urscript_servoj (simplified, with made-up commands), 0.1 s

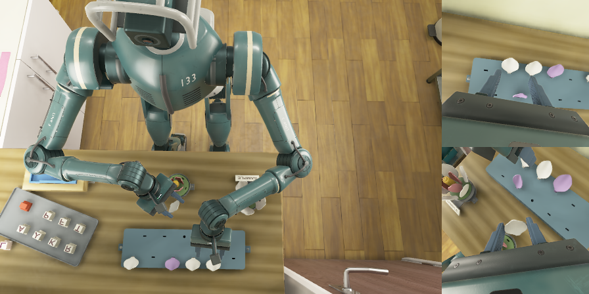R joints 64 29 -69 119 -122 78 27, 426 9 108, 31 43 -84, 82 -58 1, 45. L joints 58 30 -57 102 -140 89 50, 562 123 93, 52 -5 -85, -9 -100 0, 58. Torso joints 392. Base. Camera 489 152 1087, -26 0 -97, -3 100 0
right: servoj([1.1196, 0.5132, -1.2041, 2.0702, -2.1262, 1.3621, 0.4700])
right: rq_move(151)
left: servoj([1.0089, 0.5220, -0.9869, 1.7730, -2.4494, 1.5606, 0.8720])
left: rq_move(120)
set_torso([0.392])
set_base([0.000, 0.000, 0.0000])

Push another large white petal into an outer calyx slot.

right: servoj([1.1012, 0.4695, -1.2355, 2.1105, -2.0708, 1.3041, 0.3177])
right: rq_move(168)
left: servoj([1.0246, 0.4829, -0.9899, 1.6625, -2.4800, 1.5495, 0.8985])
